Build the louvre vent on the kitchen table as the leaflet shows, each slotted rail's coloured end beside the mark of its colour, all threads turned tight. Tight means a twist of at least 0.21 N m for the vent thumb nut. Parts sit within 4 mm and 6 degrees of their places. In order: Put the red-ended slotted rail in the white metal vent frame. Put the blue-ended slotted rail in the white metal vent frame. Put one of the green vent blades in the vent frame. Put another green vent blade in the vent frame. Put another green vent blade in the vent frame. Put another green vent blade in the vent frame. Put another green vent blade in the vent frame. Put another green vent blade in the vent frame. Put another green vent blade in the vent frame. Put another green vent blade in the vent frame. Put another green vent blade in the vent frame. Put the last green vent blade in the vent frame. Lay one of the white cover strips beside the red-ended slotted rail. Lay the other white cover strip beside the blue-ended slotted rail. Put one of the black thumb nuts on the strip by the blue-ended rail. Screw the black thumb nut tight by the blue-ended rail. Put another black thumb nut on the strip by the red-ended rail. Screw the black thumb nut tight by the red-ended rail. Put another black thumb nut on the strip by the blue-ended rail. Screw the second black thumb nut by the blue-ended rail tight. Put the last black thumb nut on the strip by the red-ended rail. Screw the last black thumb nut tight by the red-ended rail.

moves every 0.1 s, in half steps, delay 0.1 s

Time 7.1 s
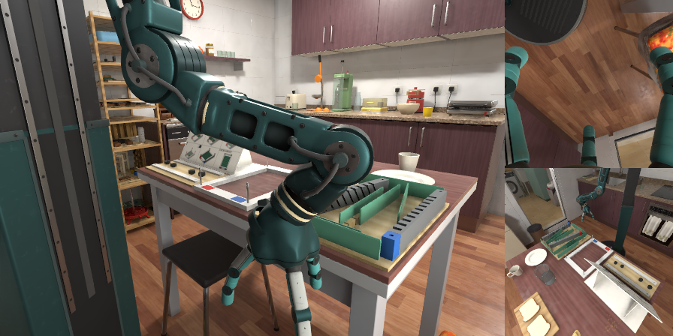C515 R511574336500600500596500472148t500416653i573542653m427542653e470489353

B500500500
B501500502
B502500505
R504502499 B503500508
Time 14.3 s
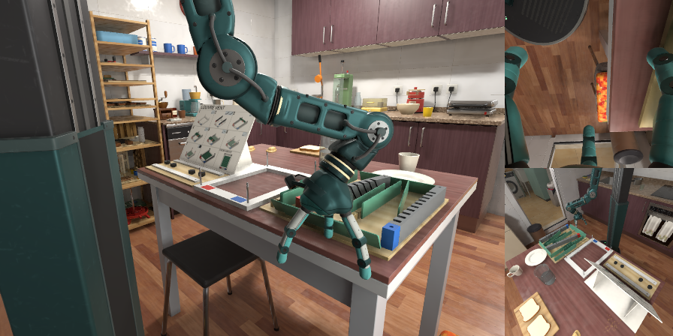C515 R534573372500600500598500518148t500416652i570540654m427542653e492489370

B501500503
Ri516509492
B500500502
Ri517510491
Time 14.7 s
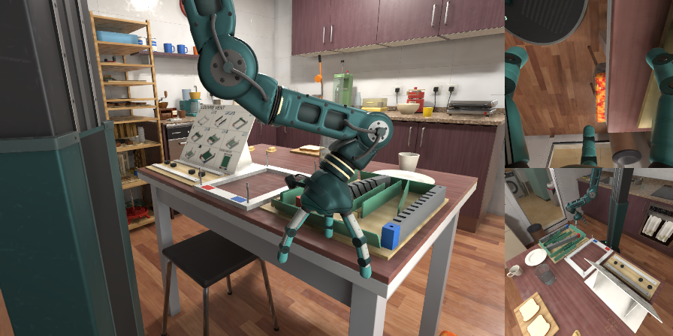C515 R535573372500600500598500518148t500416653i570540654m427542653e492489370

hold
Ri517510490 B501500501
Ri517510490 B502500504
B502500507
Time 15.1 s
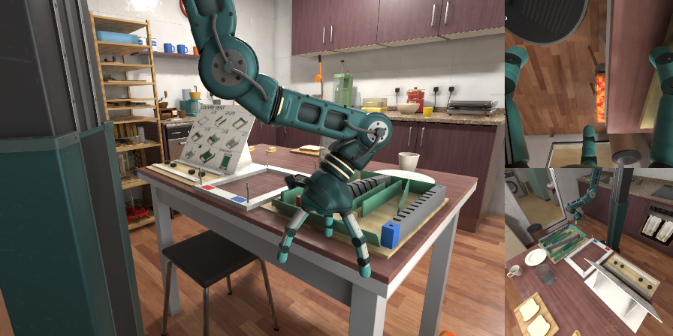C515 R535574373500600500598500519148t500416653i574543652m427542653e492489371

B503500510
B503500512
Ri511506494 B504500514
Ri510506494 B505500516
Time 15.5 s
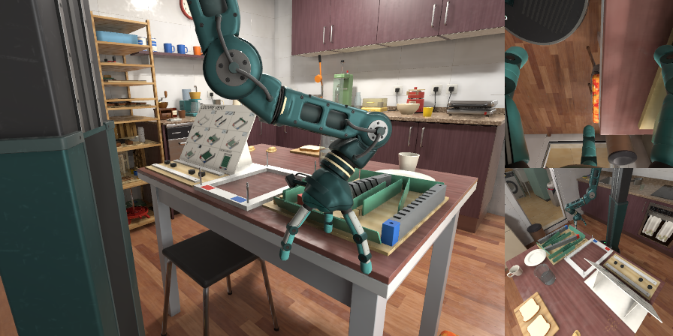C515 R536574375500600499598501522148t500416653i576544651m427542653e493489372

Ri510506494 B506500517
Ri511506494 B505500518
B505500518
B505500518
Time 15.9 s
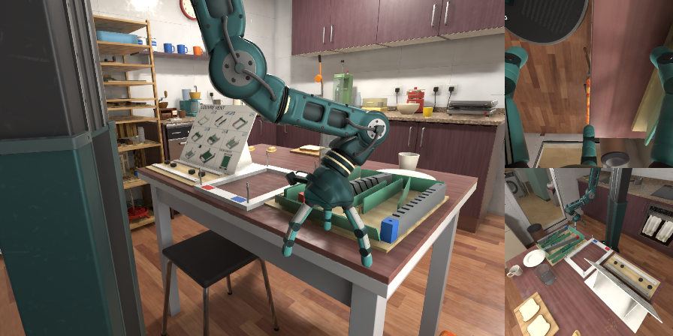C515 R537574380500600500596500526148t500416652i574542652m427542653e495489374

B505500517
B505500516
B504500514
Ri511507494 B504500512
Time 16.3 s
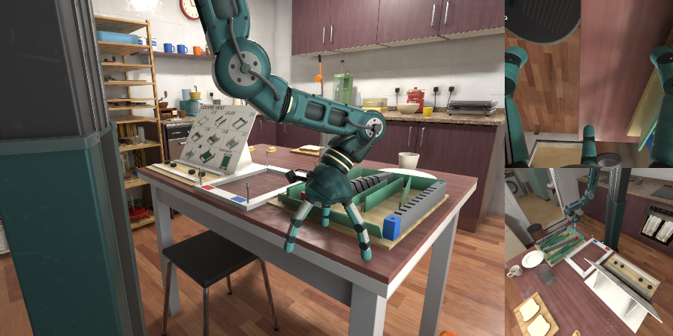C515 R538574384500600499595501531148t500416652i573542652m427542653e496489377

B503500509
B502500507
hold
B501500502
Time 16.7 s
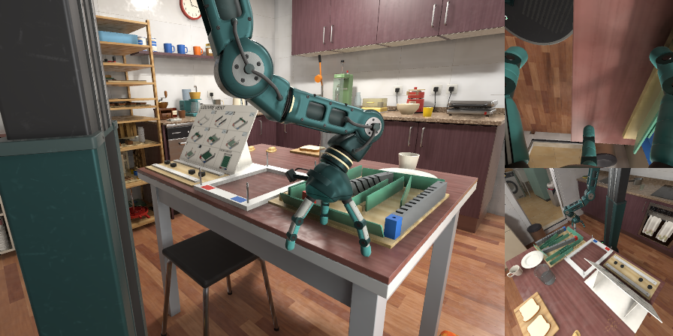C515 R539574386500600499594501534148t500416652i573542653m427542653e497489378

B501500502
B501500504
B502500507
B503500510
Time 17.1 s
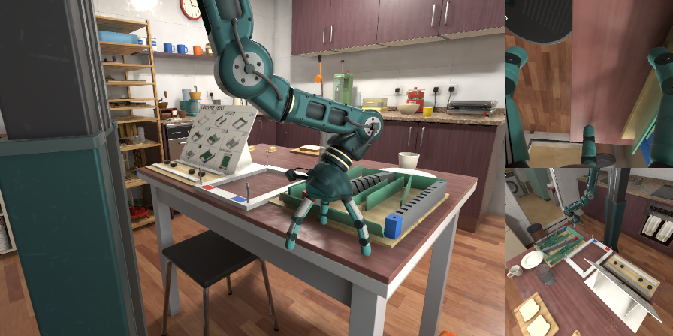C515 R539573387500600500594501534148t500416652i572541653m427542653e497489378

Ri515509492 B504500513
B504500515
Ri518510491 B505500516
Ri516509491 B505500517
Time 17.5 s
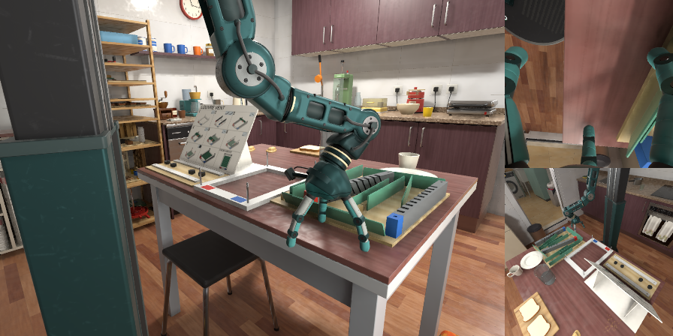C515 R539574391500600500593500538148t500416653i572541653m427542653e498489380

Ri515509491 B506500518
B505500518
B505500518
B505500517
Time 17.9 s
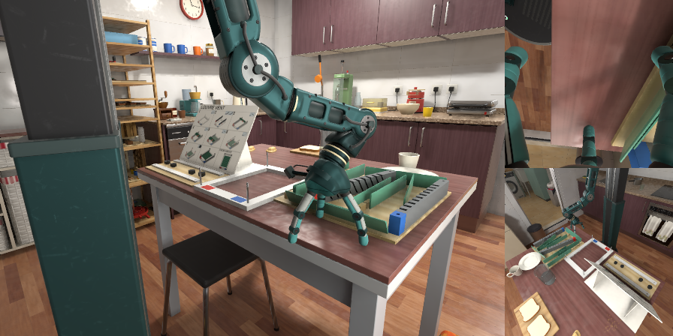C515 R540574395499600499591501542148t500416652i574543652m427542653e500489383

Ri513508493 B505500516
B504500514
B504500513
B503500510
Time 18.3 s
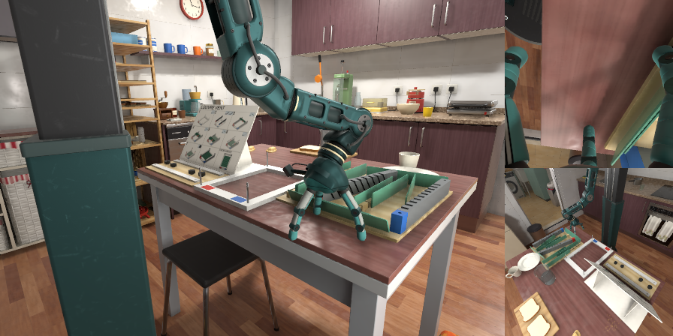C515 R540574400499600499588501547148t500416652i575543652m427542653e501489385

Ri511506494 B502500508
B501500505
Ri511506494
B501500501
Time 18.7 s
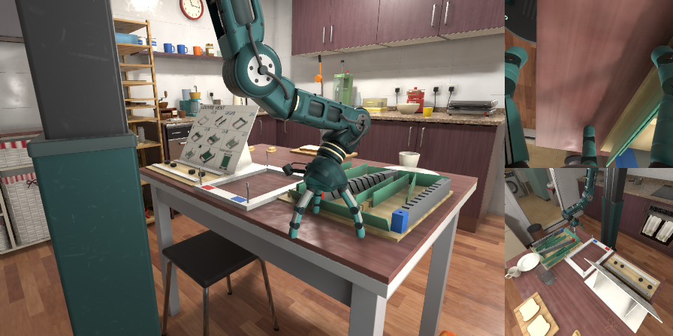C515 R540574401500600499587501548148t500416652i574543652m427542653e501489387

B502500503
Ri511506494 B502500506
B503500509
B503500511
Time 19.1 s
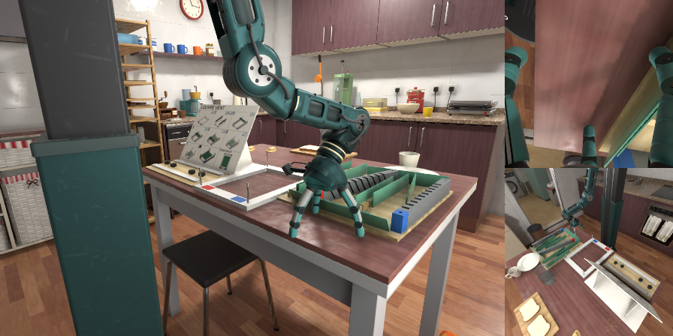C515 R540574402499600500587501550148t500416652i572542653m427542653e501489387

Ri514508492 B504500514
B504500516
Ri518510491 B505500517
Ri519511490 B506500517
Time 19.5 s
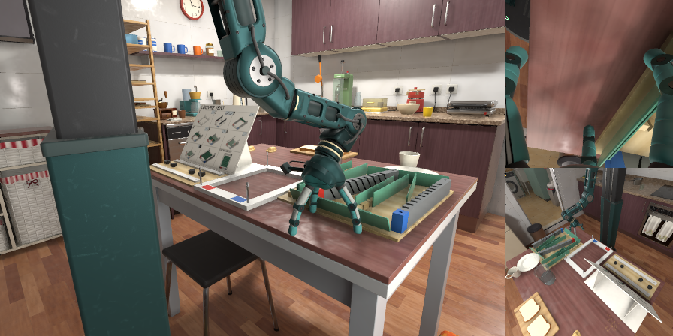C515 R540574406499600500585501553148t500416652i570540654m427542653e502489389

Ri517510491 B506500518
B505500518
B505500518
Ri512507493 B505500516
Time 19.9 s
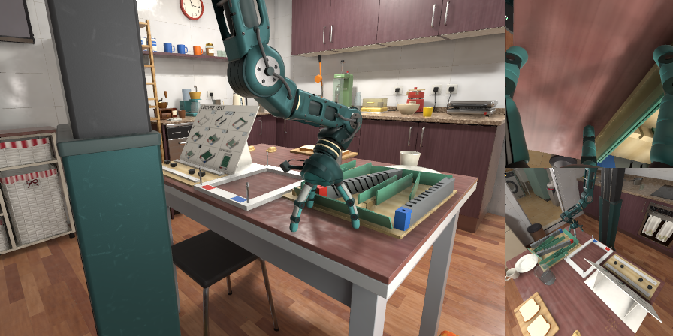C515 R541574411499600499582501557148t500416652i576544651m427542653e503489392

Ri510506493 B505500515
B504500514
Ri510506494 B503500512
Ri511507493 B503500509
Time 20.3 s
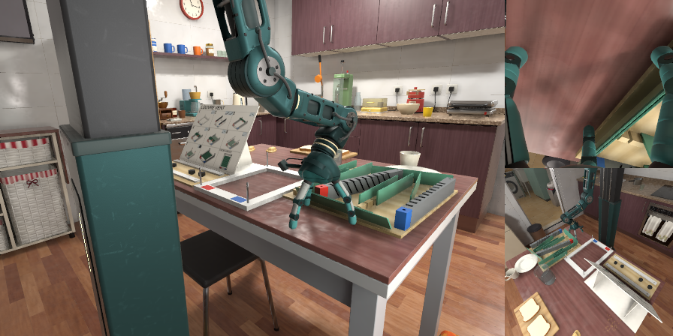C515 R540574415499600499579501561148t500416652i573542652m427542653e503489395

Ri512507493 B502500506
B501500504
Ri514508493
Ri515509493 B501500503
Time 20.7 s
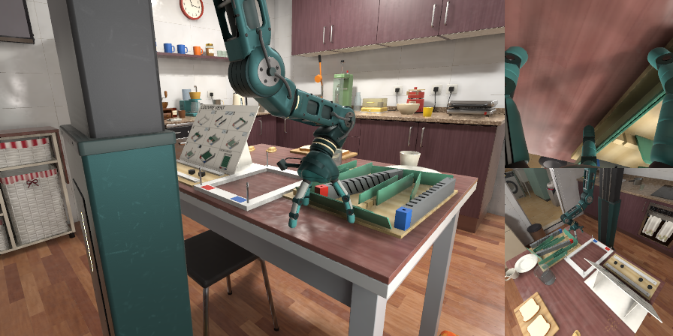C515 R540574417499600499578501562148t500416652i571541652m427542653e503489396

B502500507
Ri516509492 B504500512
B505500515
B505500516
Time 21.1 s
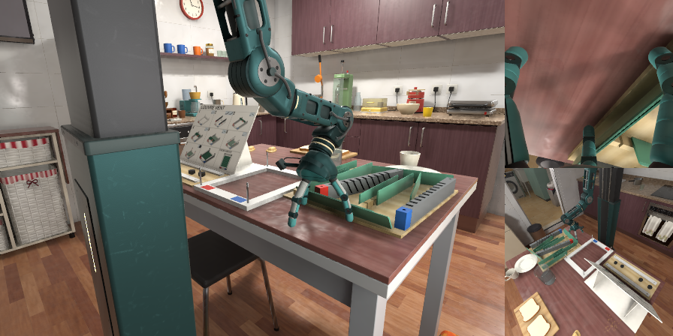C515 R539574419499600500577501564148t500416653i574543652m427542653e504489397

Ri509505495 B504500515
Ri493496504 B504500513
Ri488493507m497502499 B503500511
B502500507
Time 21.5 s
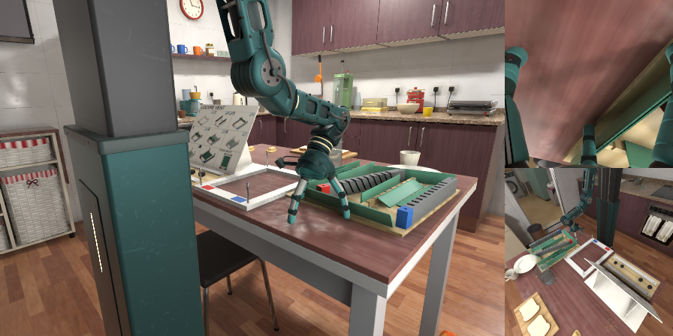C515 R539574423500600499576501565148t500416652i582547648m430541654e504489399

Ri493496503m496502498
Ri494497502m496503498
Rm495503498
Ri494497503m495503498
Ri494497503
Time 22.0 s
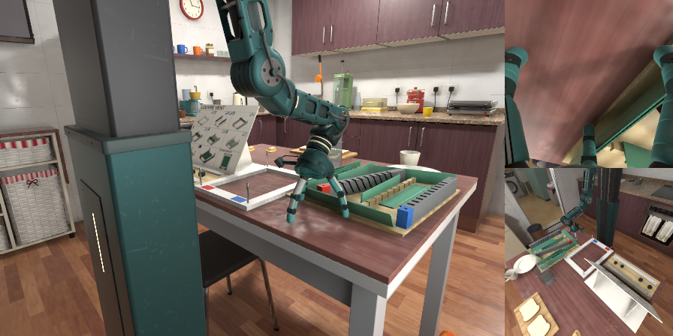C515 R539573424499600500576501565148t500416653i575543651m429541653e504489400

Rm494503497
Ri494496503
Rm494504497
Ri493496503m493504497
hold
R501500502500500500500i493496503m493504496
R500502500i492496503
R499502498499496498500m493504496
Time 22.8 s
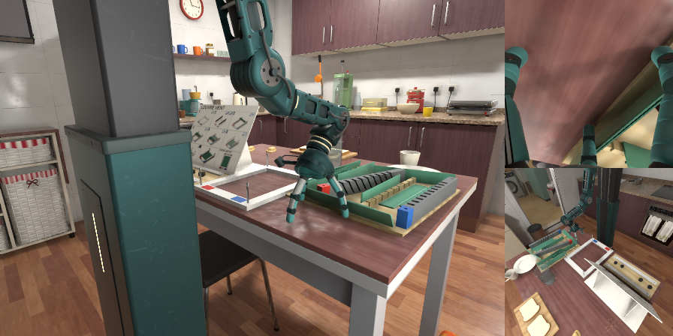C515 R539573424499600501577500564148t500416653i573542653m428542653e504489400

R499502496499494496500
R497502495499494496500
R497500497500494494500m495503498
R498498499i502501499m497502499
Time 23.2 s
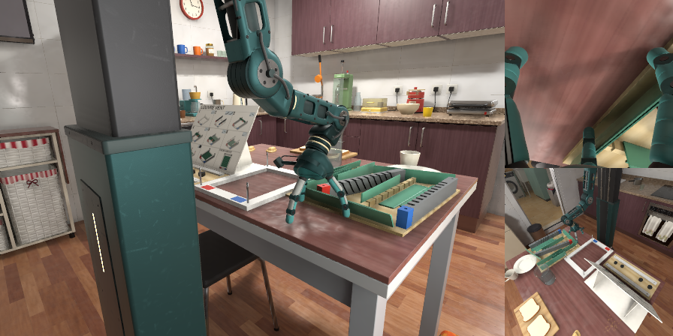C515 R538574423500600502576499565148t500416653i569540654m424544651e502490398

R498496499501498496500i505503498m501499501
R499496502503500497500m505497502
R499496502503500497500
R499494502503500497500m504498502
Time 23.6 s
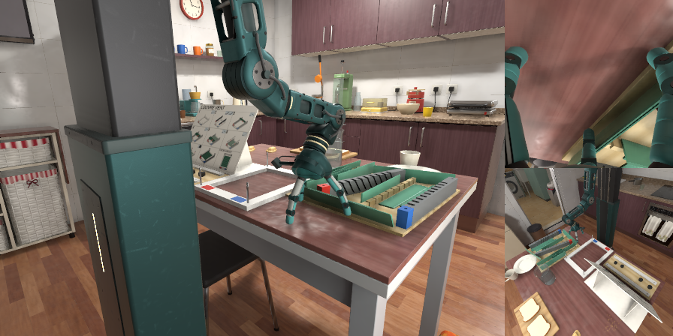C515 R538573423503600503575496566148t500416653i571541653m423544651e500490397

R501494504503500497500
R503496505503500497500
R503496505503502497500
R503496505503502497500
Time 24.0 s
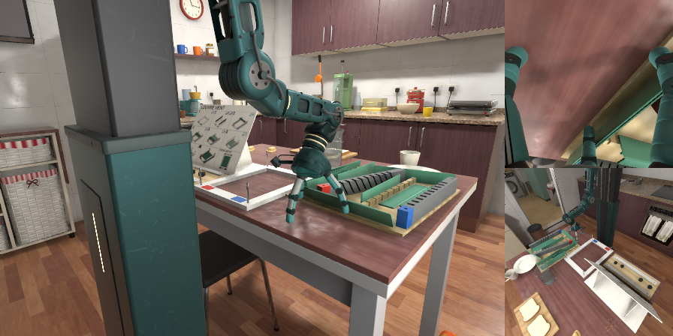C515 R538572424505600505575493566148t500416652i572542653m427542652e499491396

R504496507503502497500
R504498507
R504498507503500497500
R504498507
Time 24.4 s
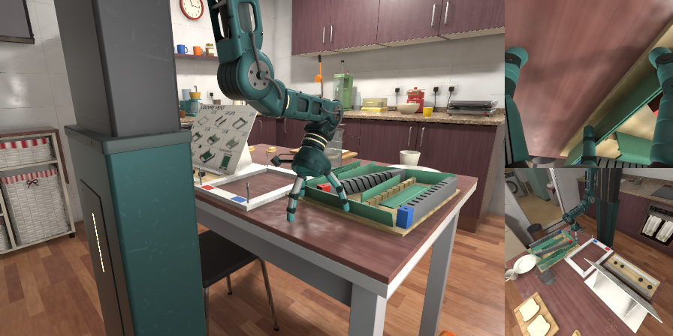C515 R539571425508599507576490565148t500416652i572542653m427542653e498491395

R501498502501502498500
hold
R500500500
hold
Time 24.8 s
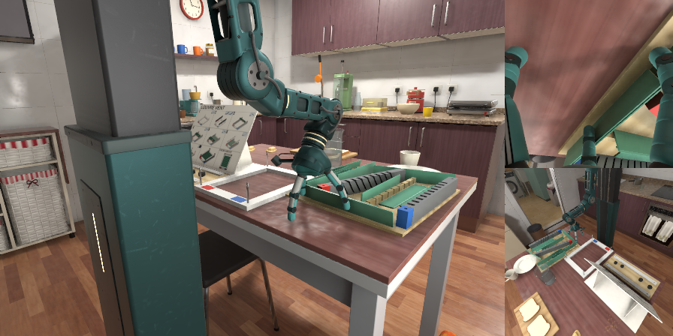C515 R540571426509599508576488564148t500416652i572542653m427542653e498491395

hold
R501500502
R503500503
R505500505
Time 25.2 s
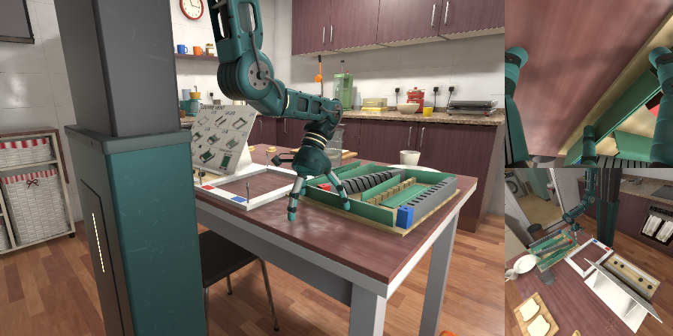C515 R540571426509599508576488564148t500416652i572542653m427542653e498491395

R505500505
R505500505
R505500503
hold
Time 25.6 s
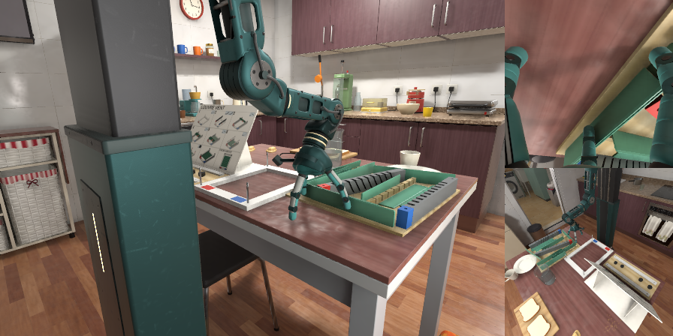C515 R541571427509599508576488564148t500416652i572542653m427542653e499490396

hold
Rm499501499
R501500502
Rm498501499 E501500
E516501
E545503
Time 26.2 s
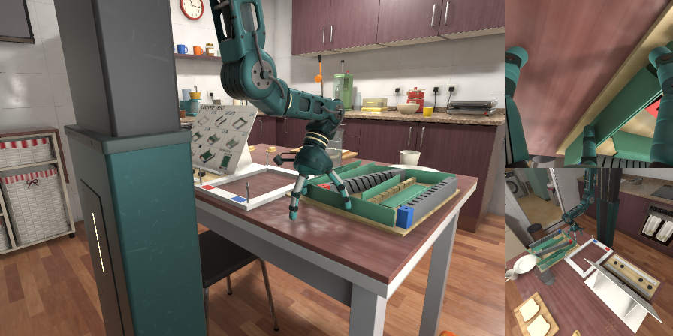C515 R541571427509599507576488564148t500416653i572542653m428542653e499490397

Rm498501499 E580506
E609508
Rm497501499 E622510
E616509
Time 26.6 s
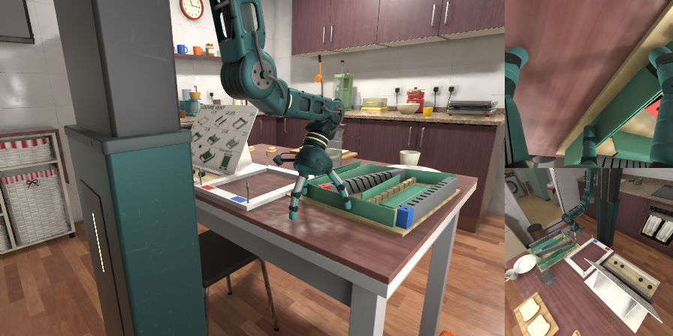C515 R541571427509599507576488564148t500416653i572542653m428542653e499490397

E591507
E556504
Rm497502499
hold
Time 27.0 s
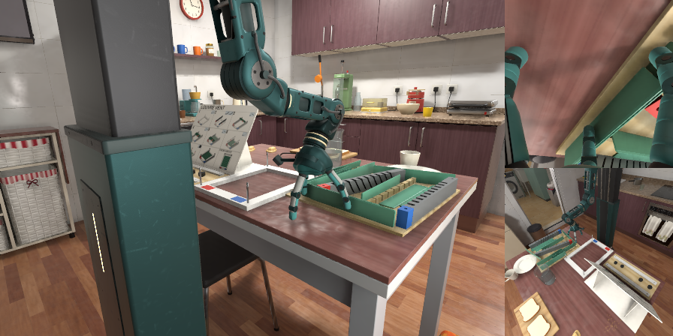C515 R541571427509599507576488563148t500416653i572542653m428542653e499490397

hold
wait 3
R500500500m496502498
R498498497
R494496492502498499500
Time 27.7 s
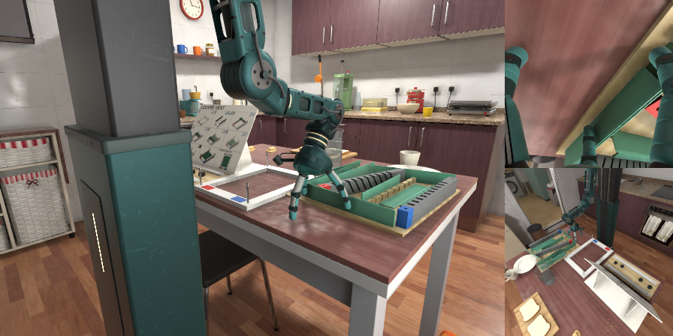C515 R541571427509599508576488563148t500416653i572542653m427542653e499490397

R489490488502498496500
R483484485506498491500m499500500
R481476484508500487500t500503500i498499500m504497501
R486468487513500484500t500505500i496498500m507496501
